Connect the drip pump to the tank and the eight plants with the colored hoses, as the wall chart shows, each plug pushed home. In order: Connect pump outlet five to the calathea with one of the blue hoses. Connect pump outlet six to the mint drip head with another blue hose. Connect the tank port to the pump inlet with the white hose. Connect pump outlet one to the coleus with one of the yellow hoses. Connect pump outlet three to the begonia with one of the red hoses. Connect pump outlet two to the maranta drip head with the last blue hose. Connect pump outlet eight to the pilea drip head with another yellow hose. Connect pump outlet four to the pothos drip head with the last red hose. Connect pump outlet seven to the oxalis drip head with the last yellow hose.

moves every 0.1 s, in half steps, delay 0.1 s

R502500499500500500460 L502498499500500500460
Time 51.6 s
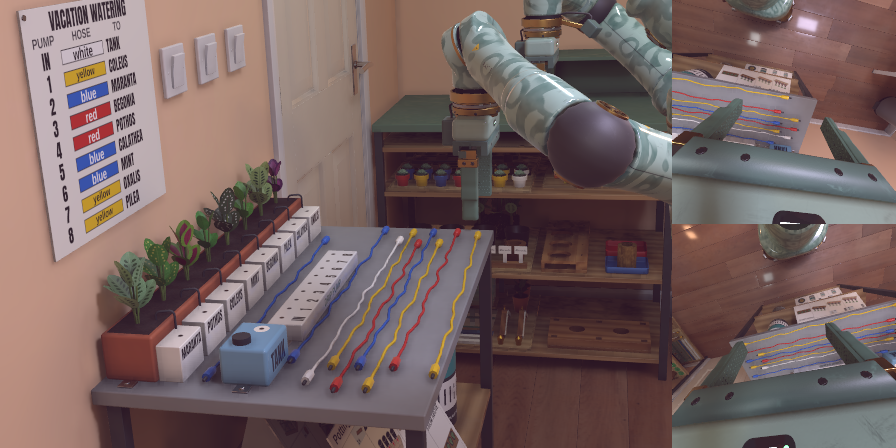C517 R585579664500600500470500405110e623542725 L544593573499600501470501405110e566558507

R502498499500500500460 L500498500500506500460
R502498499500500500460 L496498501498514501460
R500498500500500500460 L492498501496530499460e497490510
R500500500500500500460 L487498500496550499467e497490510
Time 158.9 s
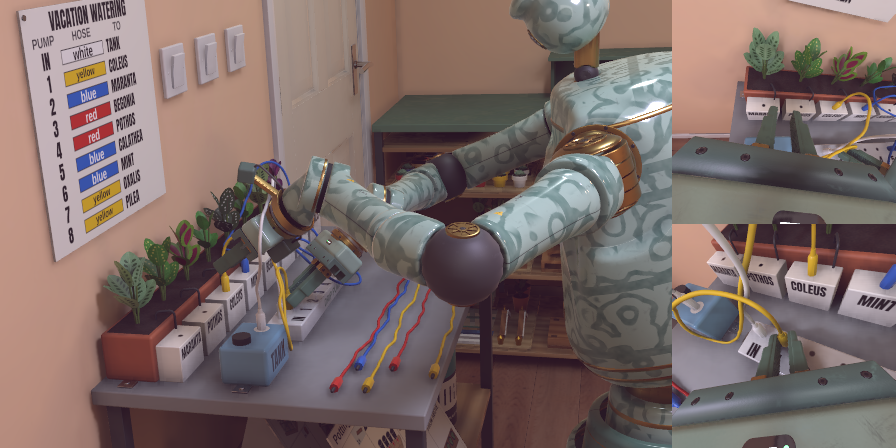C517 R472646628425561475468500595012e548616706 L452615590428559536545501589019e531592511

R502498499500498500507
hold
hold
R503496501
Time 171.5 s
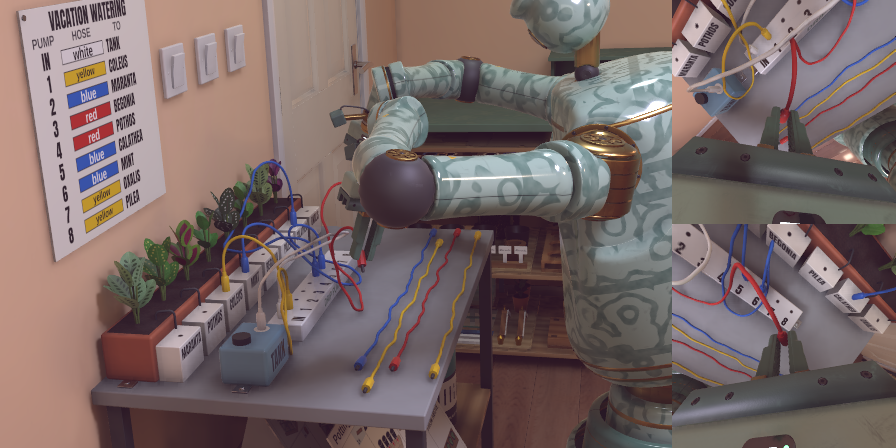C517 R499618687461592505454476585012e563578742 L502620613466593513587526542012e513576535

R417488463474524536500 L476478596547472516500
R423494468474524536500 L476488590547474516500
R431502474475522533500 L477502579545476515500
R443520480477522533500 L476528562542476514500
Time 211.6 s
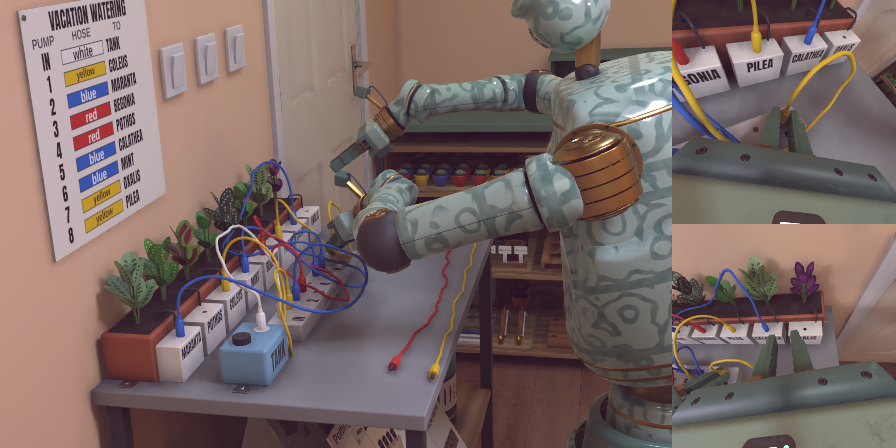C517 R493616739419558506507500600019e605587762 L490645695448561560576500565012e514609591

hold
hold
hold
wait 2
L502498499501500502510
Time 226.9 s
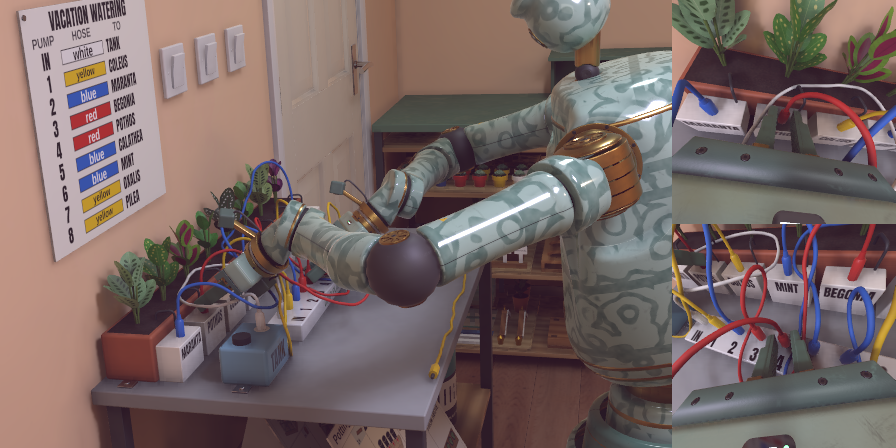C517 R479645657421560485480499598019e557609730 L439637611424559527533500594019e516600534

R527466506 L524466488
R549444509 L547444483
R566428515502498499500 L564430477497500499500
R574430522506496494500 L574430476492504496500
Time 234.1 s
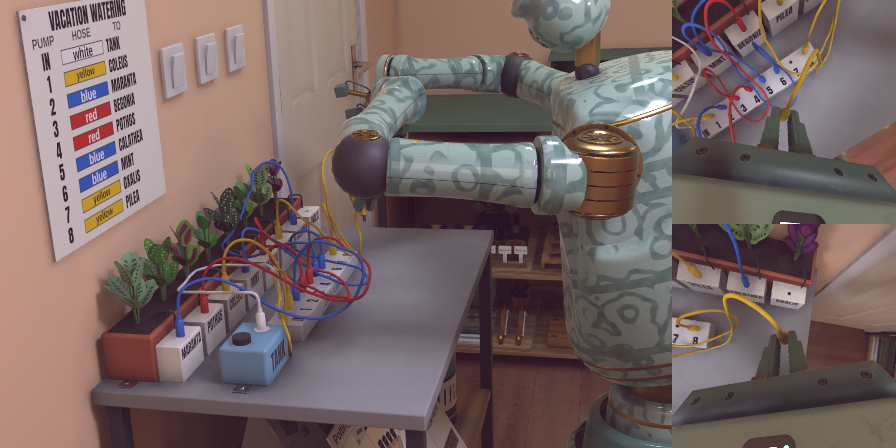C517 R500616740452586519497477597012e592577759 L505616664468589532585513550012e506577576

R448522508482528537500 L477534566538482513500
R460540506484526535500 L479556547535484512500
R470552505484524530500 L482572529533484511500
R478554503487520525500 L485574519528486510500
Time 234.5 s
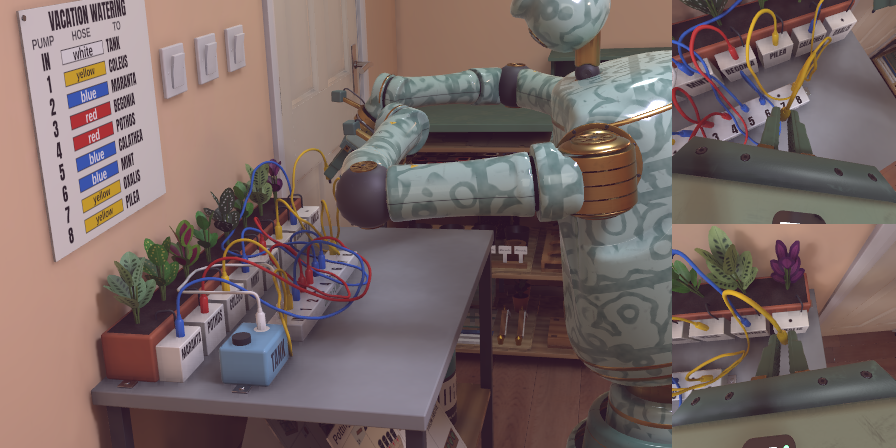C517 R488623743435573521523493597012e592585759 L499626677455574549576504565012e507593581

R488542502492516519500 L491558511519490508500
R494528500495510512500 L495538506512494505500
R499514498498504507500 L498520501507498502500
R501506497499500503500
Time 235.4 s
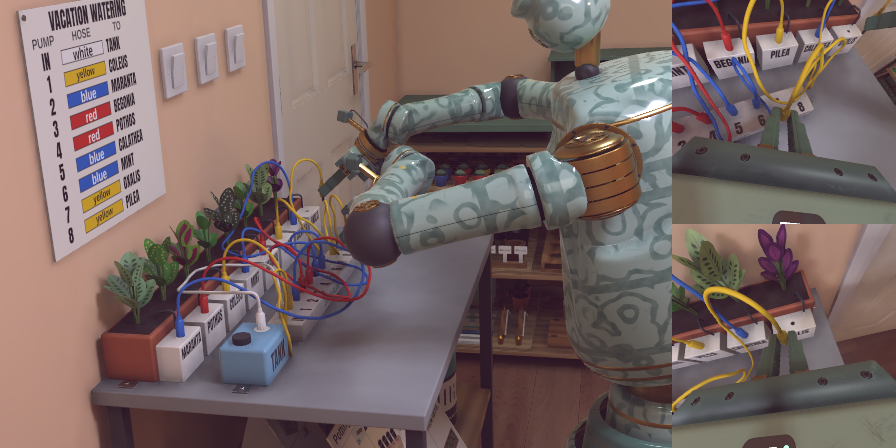C517 R486630743429567523531500595012e592589759 L498635679450567554573500568012e509603579

hold
R495500504 L497496505
R490502507 L492492513
R483506514e489496497 L481488521
R478508517 L472488526
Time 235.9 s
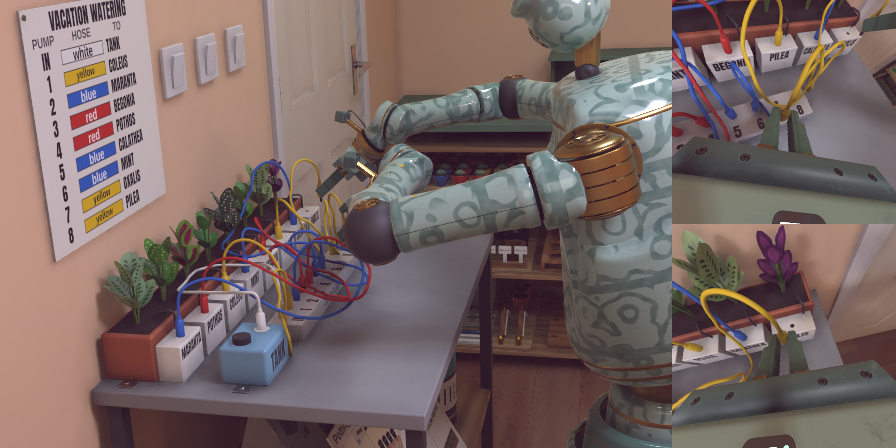C517 R485630744429567523531500595012e592589759 L496635681450567554573500568012e509602580

R474506519 L466492524
R476506518 L463498516
R481506514 L473510509
R487504511 L485520505
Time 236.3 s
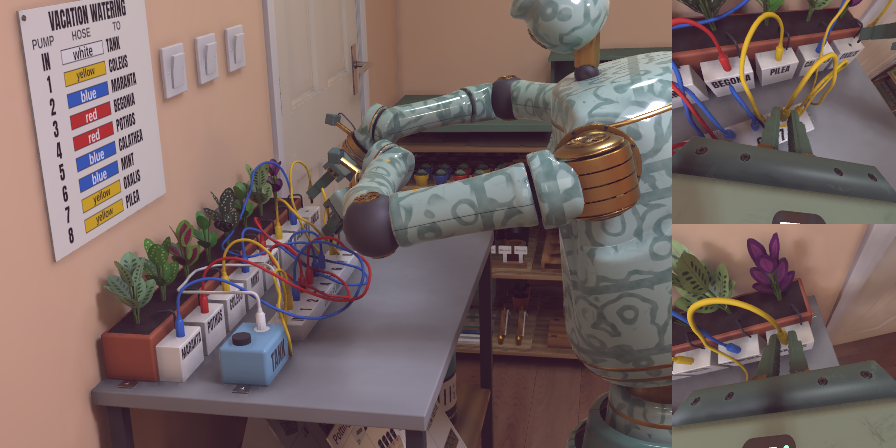C517 R480632748429567523531500595012e588589758 L489634685450567554573500568012e509601584

R492506507 L494528500
R495508506 L499528498
R496510501 L501524497
R496510501 L502516499
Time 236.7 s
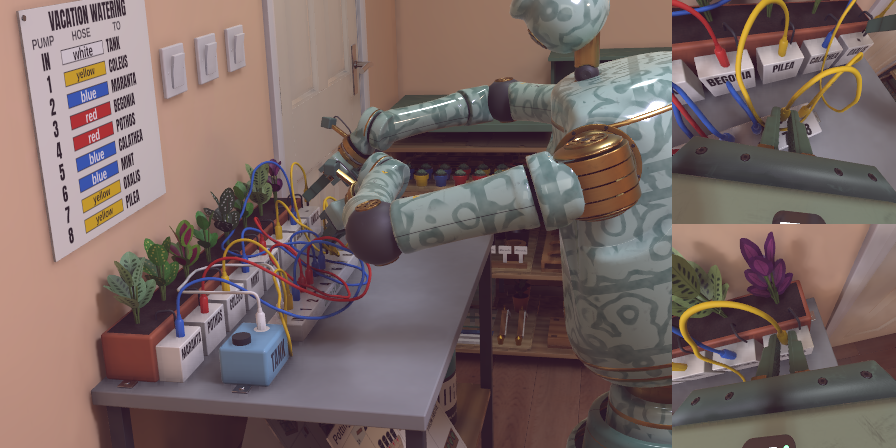C517 R478634750429567523531500595012e587590757 L488640685450567554573500568012e510604584

R498506501 L502508499
hold
hold
hold
hold
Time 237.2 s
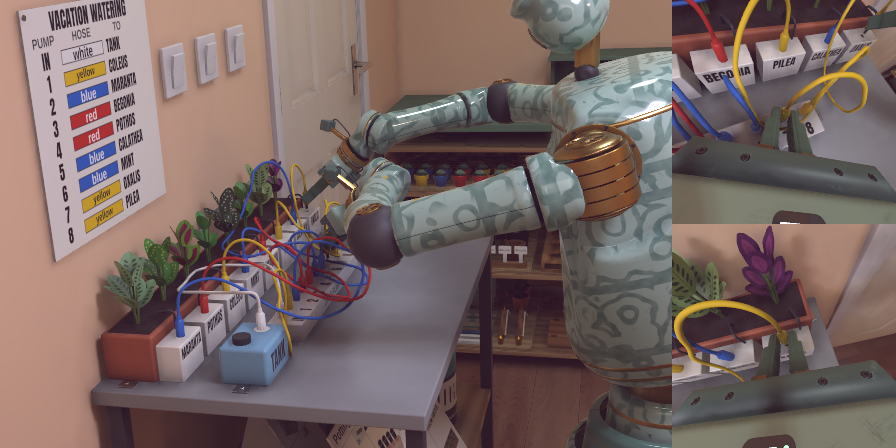C517 R477635750429567523531500595012e586590757 L488641685450567554573500568012e510605584

R502500499 L501500497
R501502497 L501502497
R501506497 L499506498
R499508498 L500510500
R500510500 L501510502
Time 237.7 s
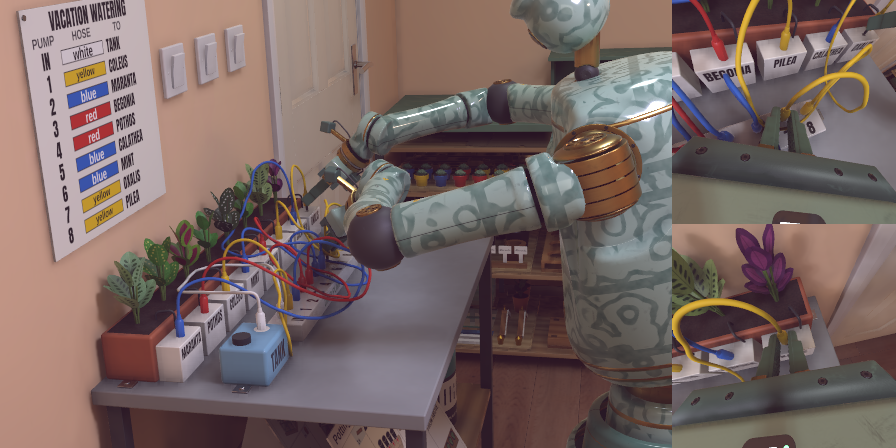C517 R477636750429567523531500595012e586591757 L488642685450567554573500568012e510606583

R500510500 L503510501
R499514498 L500514500
R499516498 L499516498
R499518498 L499518498
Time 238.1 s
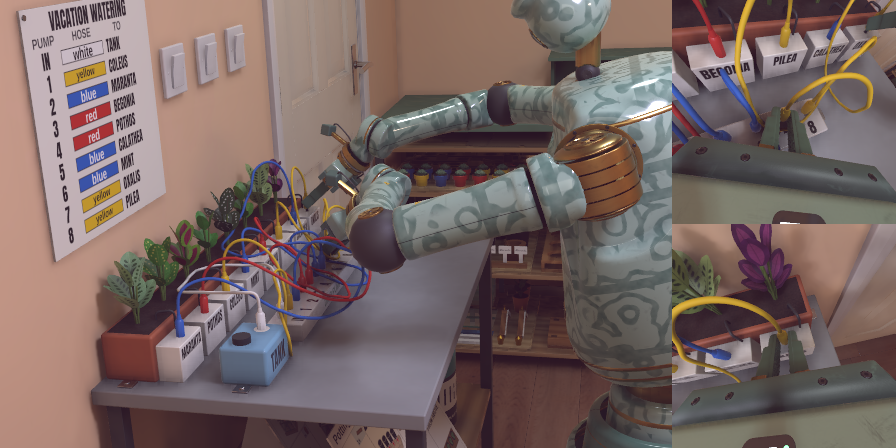C517 R477638750429566523531500595012e586592757 L488644685449566555573500568012e511607583

R499520498 L499520498
R499524498 L500524500
R499526498 L500528500
R499526498 L500524500
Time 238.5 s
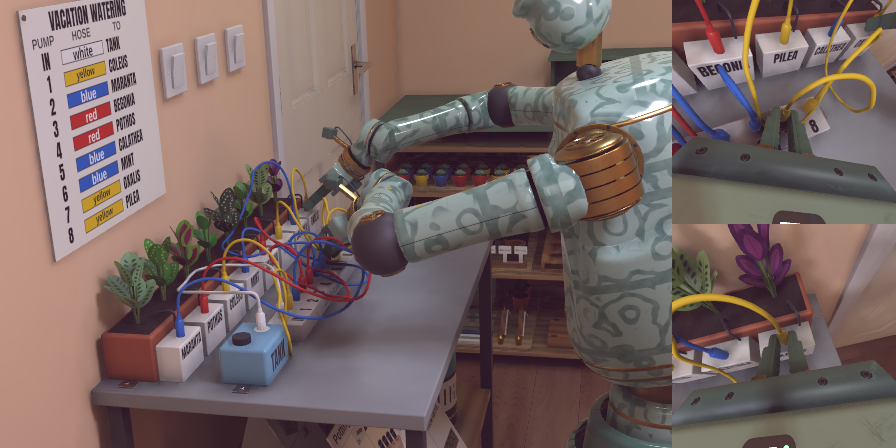C517 R477639750428565524531500595012e586593756 L488646685448565555573500568012e511608583

R499528498 L499528498
R499532498 L499534498
R496506501499500498500 L496504501499500498500
R498506501499500496500 L498504501496500495500
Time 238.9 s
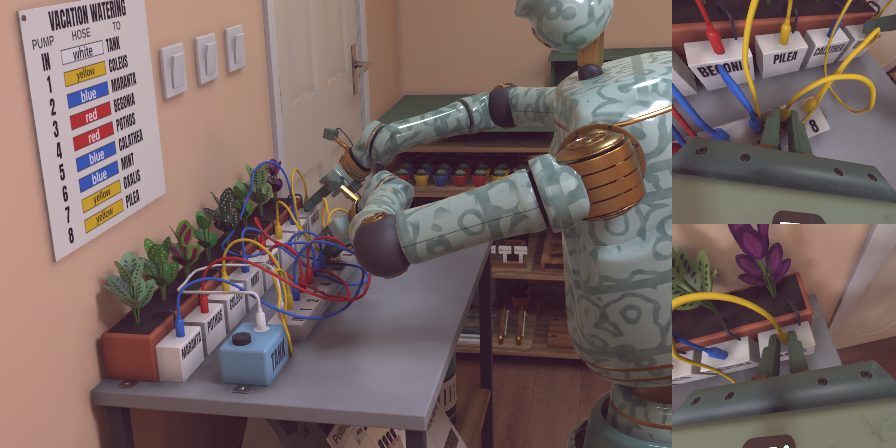C517 R477639750427564524531500595012e586593757 L488646685448564556573500568012e511609583

hold
R498506501499500498500
hold
hold
R499502498499500496500 L499502498497498497500
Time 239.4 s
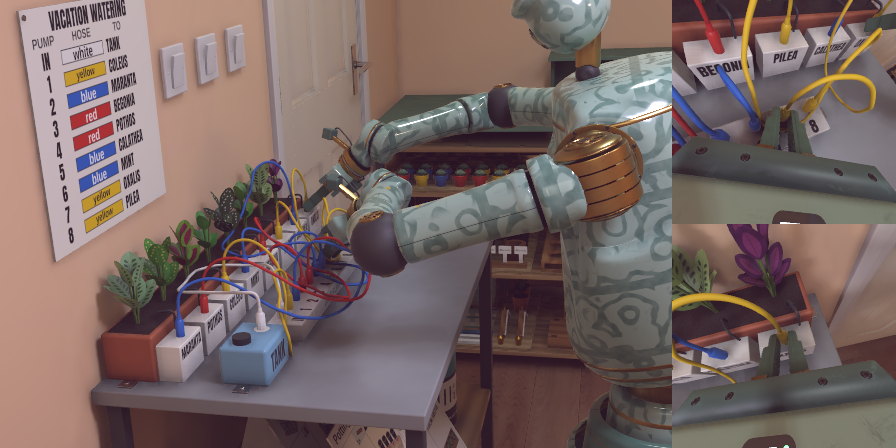C517 R477639750428565524531500595012e586593757 L488646685449566555573500568012e511608583

R499500498 L499500498
R499498498
hold
hold
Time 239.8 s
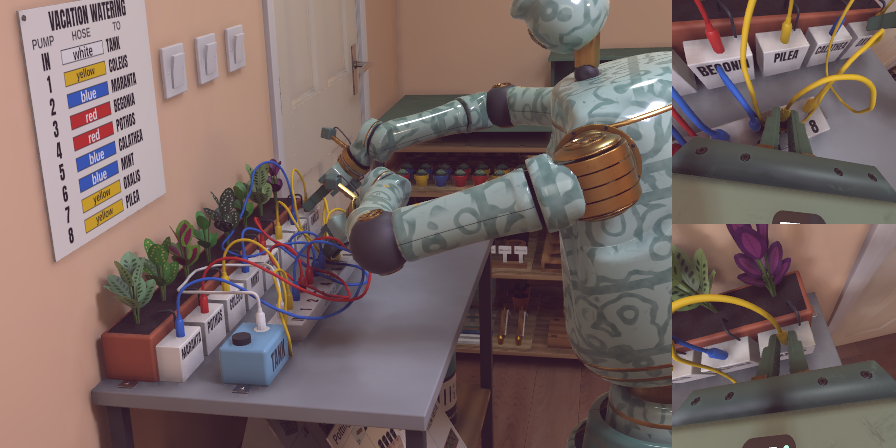C517 R477639750429567523531500595012e586592756 L488645685449567554573500568012e511608584

L499498498
hold
L499496498
hold
hold
L502498499
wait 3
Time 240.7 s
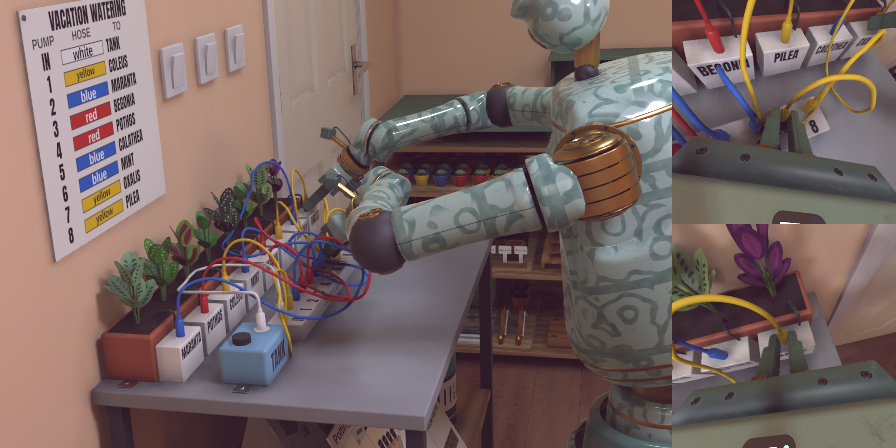C517 R477639750429567523531500595012e586592756 L488645685449567554573500569012e511607584

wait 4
R499498498500500500510 L502498499500500500510
R499498498500500500507 L502498499500500500507
hold
L499500498
R504498499 L501498496
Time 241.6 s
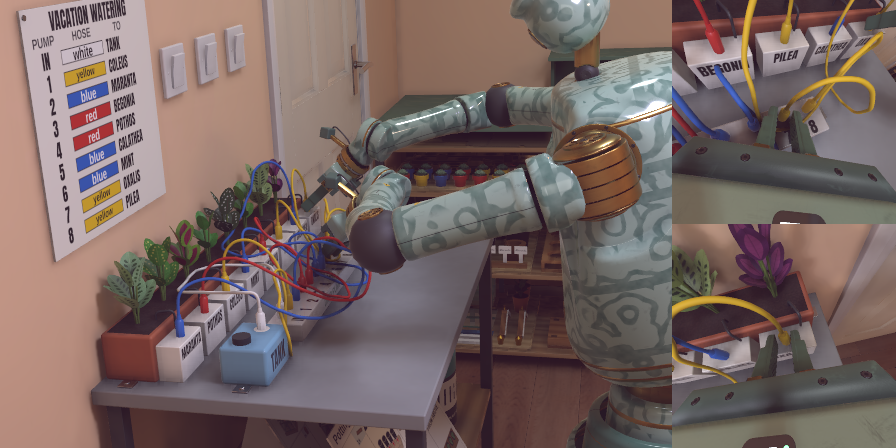C517 R477639750429567523531500595019e585592756 L488645686449567554573500569019e511607584

R513488496 L507488489
R525472492 L517472480
R544448486 L531448465
R558432479 L543430451
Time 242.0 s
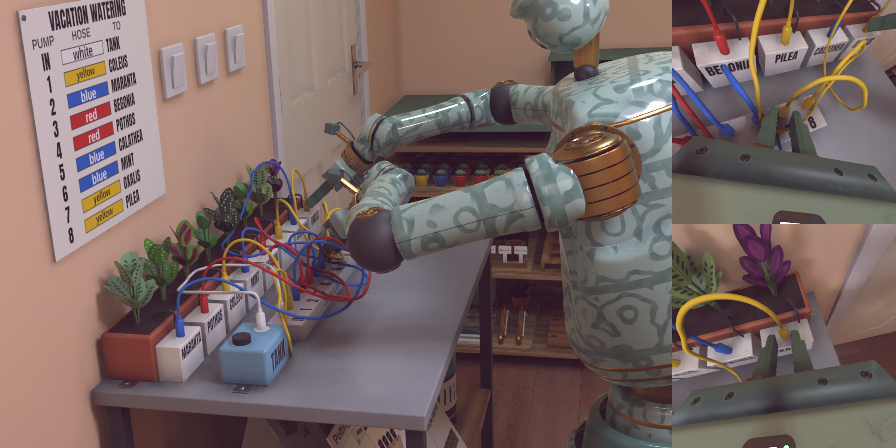C517 R482634748429567523531500595019e590590758 L491640681449567554573500569019e510605580

R566426477500496500500 L544422435
R564432477499490498500 L538424421500498500500
R555448480499484498500 L522432405497496499500
R545466482499480496540 L508442393497494497540
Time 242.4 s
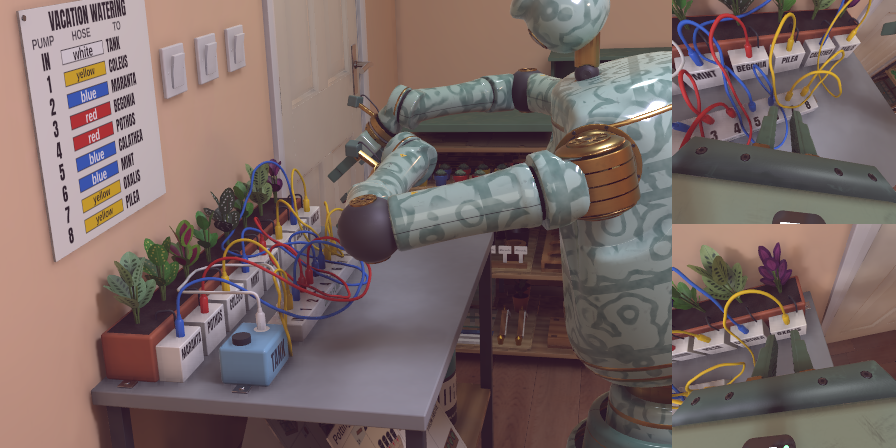C517 R494621744428567520527500596019e599586761 L498626668449567554572500569019e507599572

R536478482499476496540 L495454384497494497540
R532484483499476496539 L485466381497494499530
R533488485501480497500 L477476375497496499500
R535490485499482498500 L471484375497496499500
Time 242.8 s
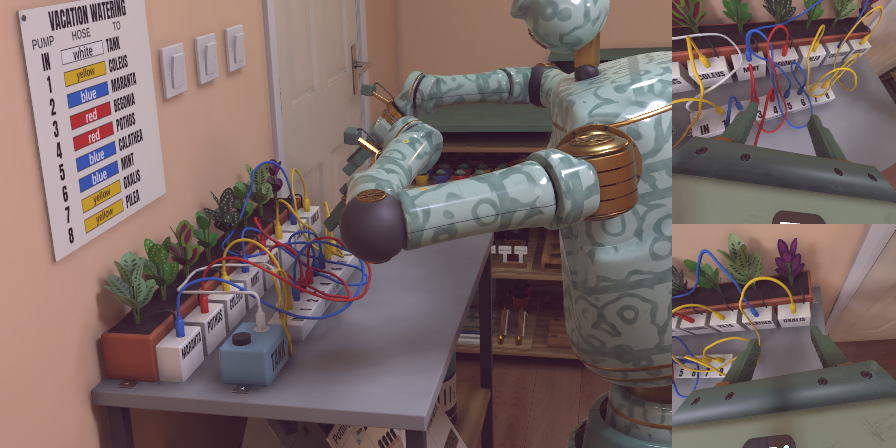C517 R501617741428568508511500599070e608584763 L497617644447568551569500572070e508591550

R535492485499482498500 L466492374497496497500
R534494487499484498500 L462496376497496497500
R534494487499486498500 L462496376497496499500
R535494485499484498500 L462494374
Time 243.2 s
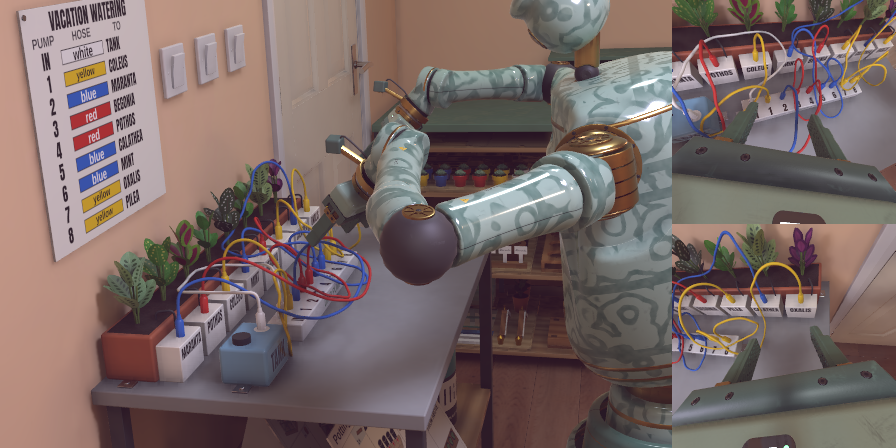C517 R508615738428569500499500600070e615584763 L489615618447569549568500574070e520589523

R536494487499484498500 L462494376497496499500
R536496487499486498500 L463494377
R532496488499486498500 L466496387499496498500
R528494489499488498500 L470496400
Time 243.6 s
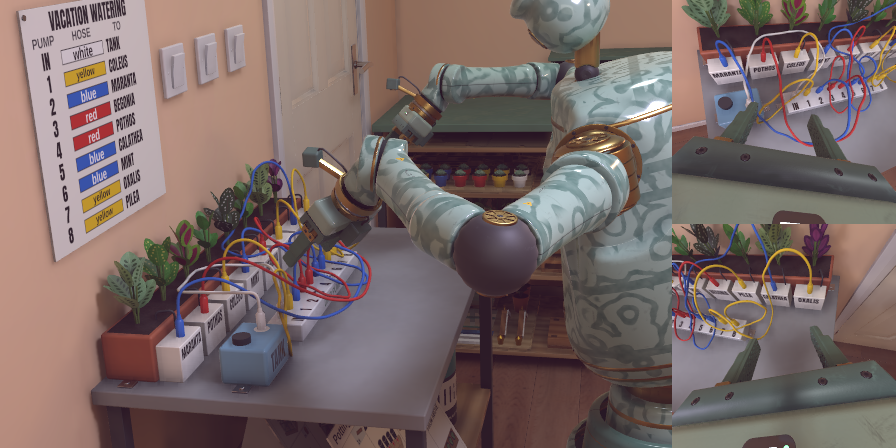C517 R516614735429570492489500599070e622583763 L482614592446570547566500575070e540587504

R521496493499490498500 L476496426500496500500
R513498496 L485498454
R506500498 L493498479
hold
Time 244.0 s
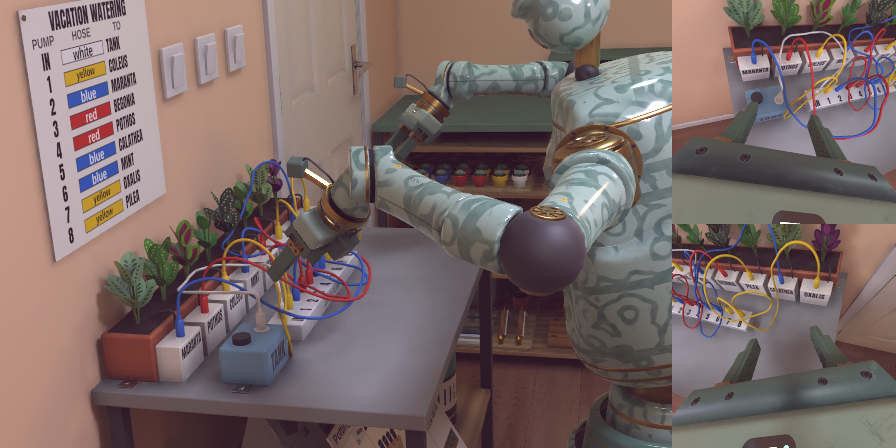C517 R519614734430571488483500599070e627583762 L477613579446570546565500576070e552584497

hold
hold
R502498499500498500500
hold
hold
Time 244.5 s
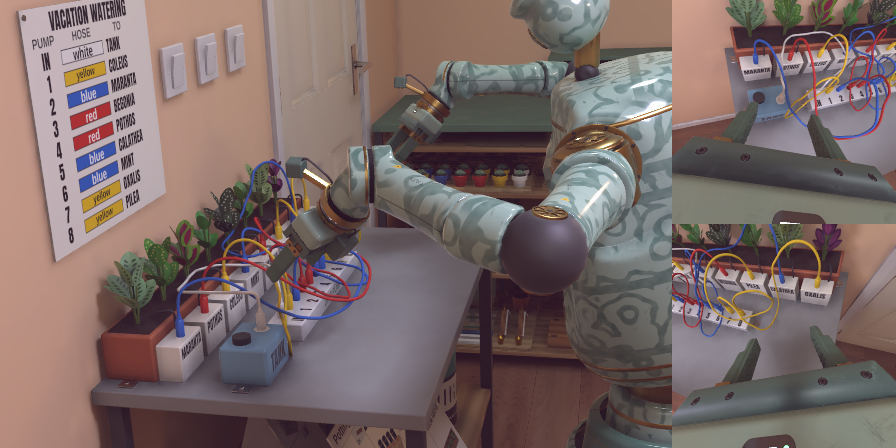C517 R519614733430571487482500598070e627583762 L477613578445570546564500577070e552584497

R500500500
hold
hold
hold
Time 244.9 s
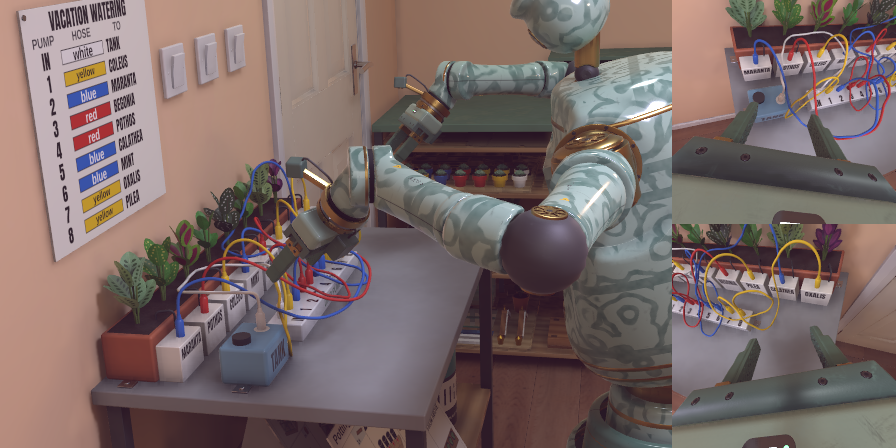C517 R519614733430571487482500598070e627583762 L477613579445570546564500577070e552584497

hold
hold
hold
hold
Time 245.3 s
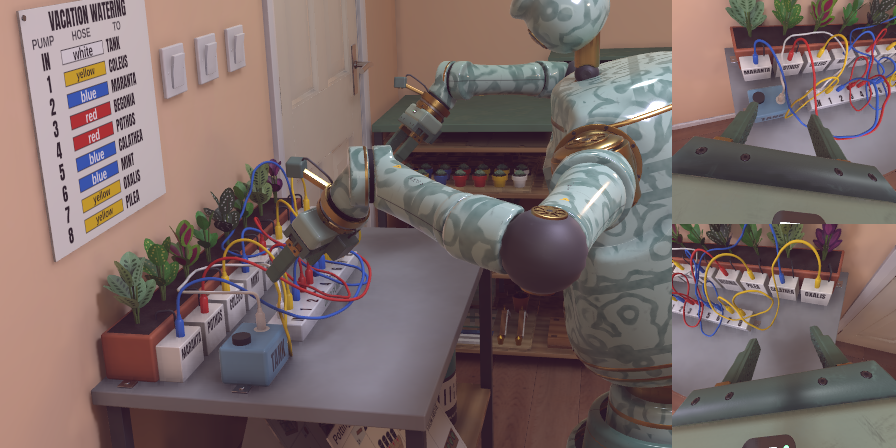C517 R519614733430571487482500598070e627583762 L477613579445570546564500577070e552584497

done
